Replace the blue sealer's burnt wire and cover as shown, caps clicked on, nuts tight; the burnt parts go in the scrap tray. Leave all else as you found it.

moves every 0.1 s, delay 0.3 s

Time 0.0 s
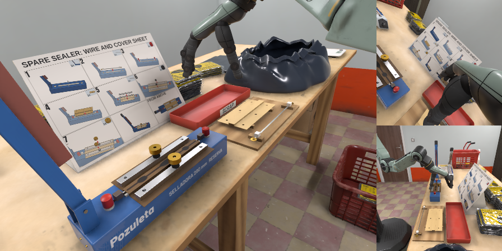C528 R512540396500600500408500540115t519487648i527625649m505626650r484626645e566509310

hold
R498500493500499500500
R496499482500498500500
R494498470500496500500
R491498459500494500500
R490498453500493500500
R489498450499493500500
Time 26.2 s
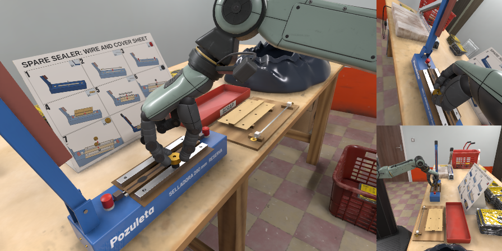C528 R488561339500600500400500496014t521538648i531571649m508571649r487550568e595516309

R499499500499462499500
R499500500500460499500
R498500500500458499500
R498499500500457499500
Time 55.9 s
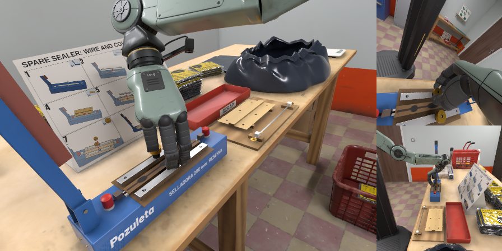C528 R488561339499600500529500404015t521538649i531573650m507572649r486551568e550485331

R499499499500504500500t500502500i500499500m500499500
R499499499500516499500t500499500i500501500m500501500
R499500499500528499500
R500500499500534500500t500500499i499501500m500501500
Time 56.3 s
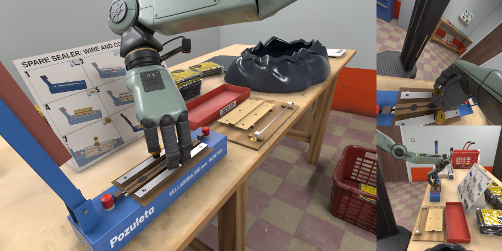C528 R488561339500600499530500405015t520538649i531573650m507573649r486551568e549484332

R501500499500538500500t500500499m500502500
R501500499500541500500t501497500i500503500m500504500
R501500499500543500500t501497500i500504500m500504500
R501500499500543500500t501497500
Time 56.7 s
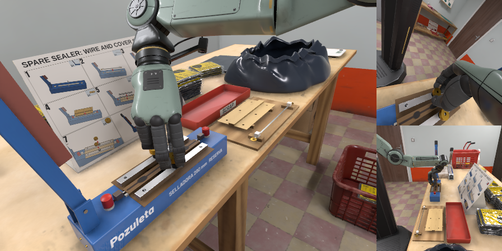C528 R487561339500600500495500400020t520535649i531575650m507574649r486551568e559494330

R501500500499543500500t500499500i500502500r500499503
R501500500499542500500t499500500m500501500r501498507
R501501500500539500500t499501500r501497508
R501501499501537500500m501501500r500498507
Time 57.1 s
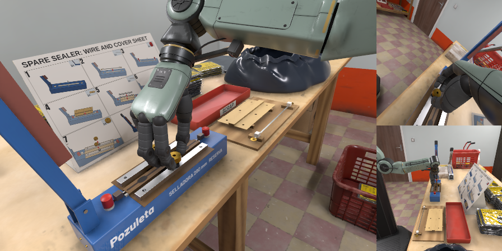C528 R488561339500600500437500422027t520532648i531578650m507578649r486551568e577507323

R501500499501534500500r500499505
R500500499500532501500r500500503
R500500499500532501500
R500500500501531500500
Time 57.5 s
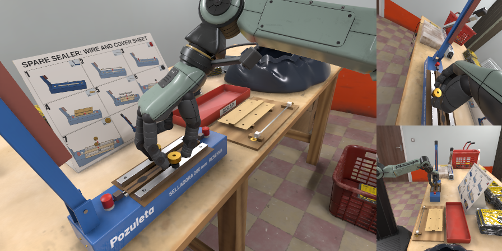C528 R488561339501600499404500471027t520533648i531579650m508579649r487548576e590515313

R500500500501530500500r500500501
R500500499500530500500
R500500499500530500500
R500501500501529499500
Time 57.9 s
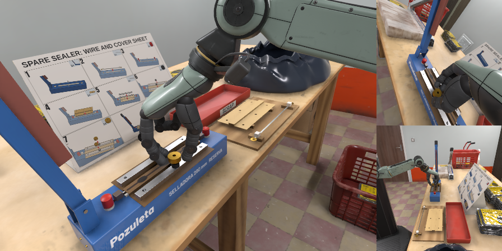C528 R488561339500600499402500519027t520533648i531579650m508579649r487548579e597517307

R500501500501530499500
R500500499500531499500
R499500499500532500500
R499500500501535499500
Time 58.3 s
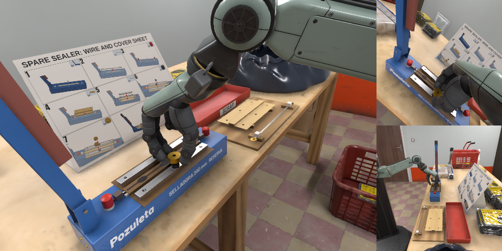C528 R488561339500600499420500560027t520533648i531579650m508579649r487548580e597517304

R500500500501537499500
R500500499500537499500
R500500499500535499500
R499499500500528499500
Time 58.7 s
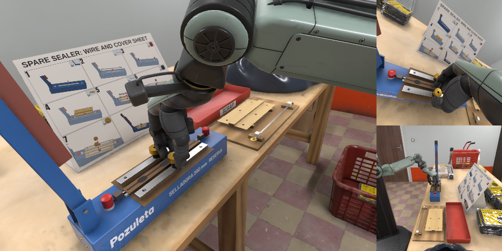C528 R488561339499600499458500591027t520533648i531579650m508579649r487548580e590515302

R500499500500514499500
hold
R501500500500500499500
hold
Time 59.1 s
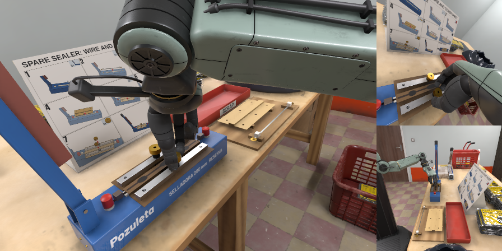C528 R488561339499600500507501600027t520533648i531579650m508579649r487548580e576510301

Rt500503500i500495499m500497500
R499499500500499500500t500504500i500493499m500496500
R500499500500498500500t500504500m500496500
R501500500500498500500t500504500i500496500m500496500
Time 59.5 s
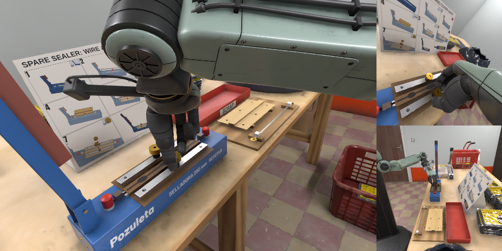C528 R488561339500600500510500599027t520533648i531579650m508579649r487548580e575510301

R501500500500498500500t500499500i499501500m500495500
R501500500500497500500t500502500i499499500m500499500
R500500500500491500500t500508498i499496499m499498499r500501498
R500500500500480500500t500512497i499494499m499497498r500500496
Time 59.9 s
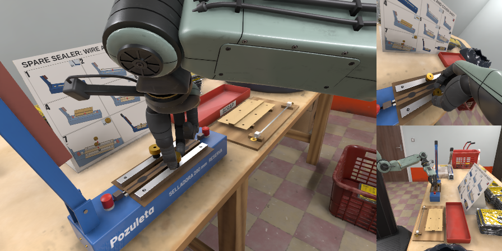C528 R488561339500600500508500600019t520536649i531574650m508575650r487548580e575510301

R501500500500470500500i499495498
R501500500500466500500t500511497i499494498m500496498r500500496
R501500501500465501500t500512497m500495498r500500497
R501500501500465501500t500514496i499492498r500500497
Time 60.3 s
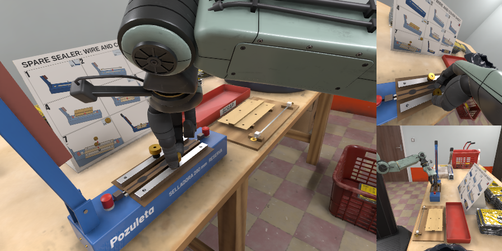C528 R488561339500600500491500600018t520537649i531573650m508574650r487549578e580512301

R500500501500467501500i499493498r500501497
R500500501500468501500r500501497
R500500501499469501500r500501497
R500500501499471500500
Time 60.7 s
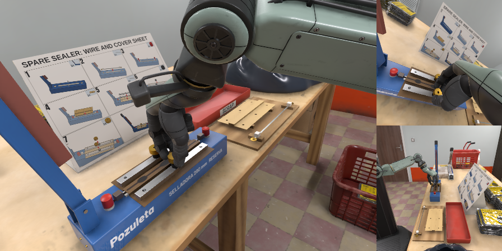C528 R488561339501600500442501582017t520537649i531573650m508574649r487548574e593516302

R500500501500471500500r500501497
R499500501500471501500
R499500501499471501500
R499500501499470500500t499514496r500501499
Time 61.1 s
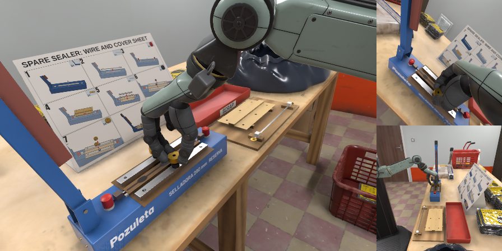C528 R488561339501600500412501547017t520537648i531573650m508573649r487550570e598517304

R499500501499469500500
R499500501499468500500
R499500501499467500500
R498500501499465500500
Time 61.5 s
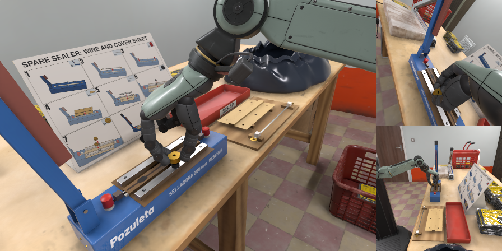C528 R488561339501600500400501504017t520537648i531573650m508573649r487551568e596517308

R498500501499463500500
R498500501499461500500
R498500500500459500500
R498500500500457499500
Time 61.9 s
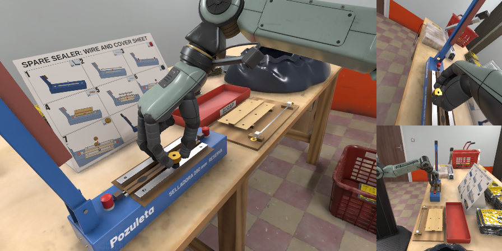C528 R488561339500600500411500455017t520537648i531573650m508573649r486551567e587513316

R498500500499457499500
R498500500499459499500
R498500499500461499500
R498500499500463499500
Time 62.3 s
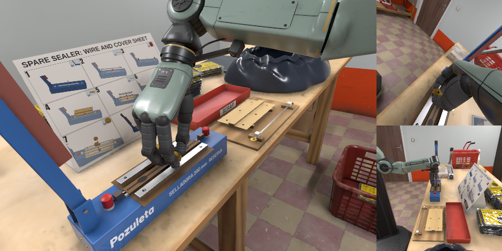C528 R488561339500600501454500411017t520537648i531573650m508573649r486551567e572504325

R498500499500467499500
R499499499500478500500t498513496
R499499499
R499500498500498499500
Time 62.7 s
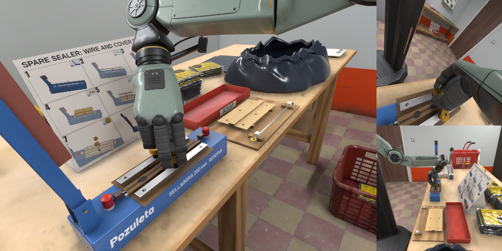C528 R488561339500600500512500401017t520538648i531573650m508573649r486551567e555490331

hold
hold
R499500499500501500500t498511497i499494498m500497499
R499500499500504500500t499505499i499497500m500499500
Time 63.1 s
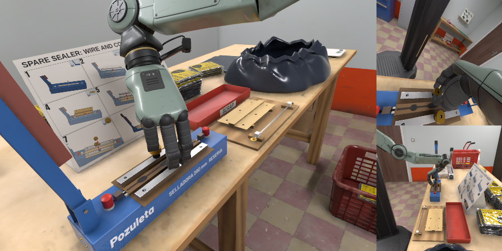C528 R488561339500600500531500405017t520538648i531573650m508573649r486551567e549484332

R499500499500516500500t500499500i500501500m500501500
R499500499500528500500
R499500499500535500500t500499500
R500500499500538500500i500501500m500501500
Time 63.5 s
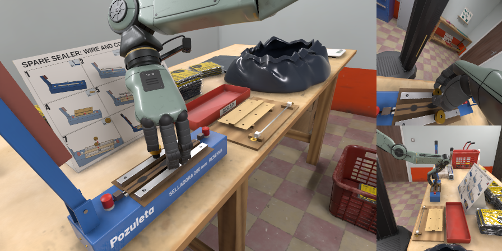C528 R488561339500600500529500404017t520537648i531574650m508574649r486551567e549484332

R501500499500540500500t500498500i500502500m500503500
R501500500500543500500t500497500i500504500
R501500500500544500500i500503500
R501500499500543500500i500501500m500501500
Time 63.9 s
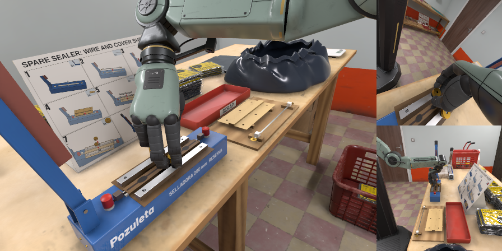C528 R487561339500600500480500402021t520535649i531575650m508575649r486551567e563497329

R501500499500541501500t500501500i500501500m500502500r500498505
R501500499500539501500t500501500r500497508
R501500499500537501500r500498509
R500500499500535501500r500499507
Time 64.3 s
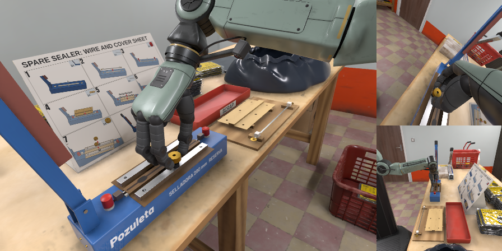C528 R488561339501600500425501433027t520532649i531579650m508577649r486551567e580510320

R500500500500533500500
R500500500500531500500r500500503
R500500499501530500500
R500500499501530500500
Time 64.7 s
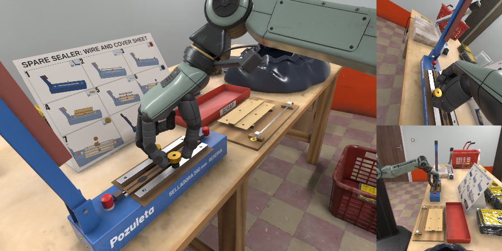C528 R488561339500600499401500484027t520533649i531579650m508579649r487548577e593516311

R500500499501530500500
R499500500500530500500
R500500500500529500500
R500500499501530500500
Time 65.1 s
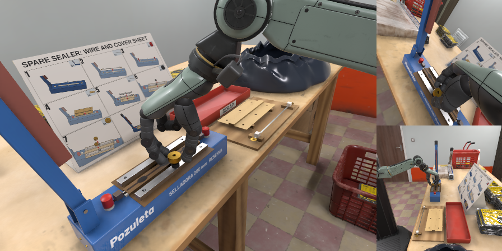C528 R488561339501600499404501530027t520533649i531579650m508579649r487548580e598517306

R500500499501531500500
R499500499501532499500
R499500499500534499500
R499500500500537499500
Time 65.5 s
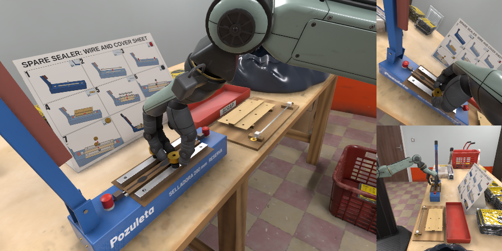C528 R488561339500600499427500569027t520533649i531579650m508579649r487548580e596517303

R500500500500537499500
R499499499500535499500
R499499499501527499500
R500499500500514499500
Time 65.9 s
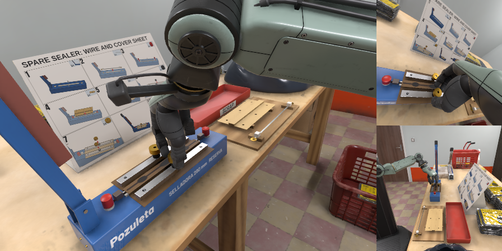C528 R488561339500600499471501596027t520533649i531579650m508579649r487548580e586514302

hold
R501500500500500499500
hold
hold
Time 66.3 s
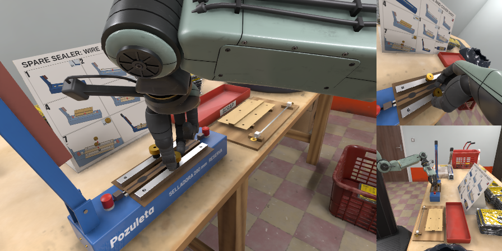C528 R488561339499600500510500599027t520533649i531579650m508579649r487548580e575510301

R499500500500499500500t500503500i499496500m500498501
R500500500500498500500t500505500i499494500m500496501
R500500500500497500500i500494500m500495500
Rt500505500i500494500m500494500
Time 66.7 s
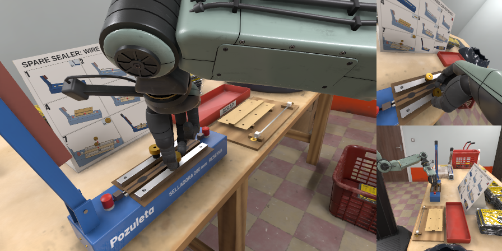C528 R488561339500600500510500599027t520533649i531579650m508579649r487548580e575510301

R501500500500498500500t500499500i500494500m500499500
R500500500500495500500t500504499i500498499m500498499
R500500500499485500500t500510497i499496498m500496497r500500497
R501500500499473500500t501516495i499494497m500493497r500500496
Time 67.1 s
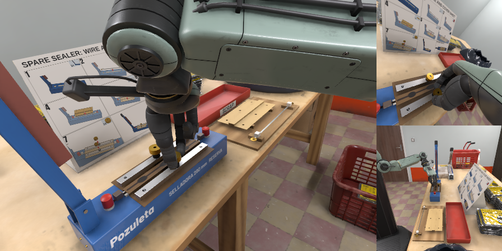C528 R488561339500600500507500600018t520537649i531574650m508575650r487548580e575510301

R501499500500467501500t501514496
R501499500500464501500t501515496r500500496
R500499501500465501500t500514496i498493498m500493497
R500499501500467501500r500500497
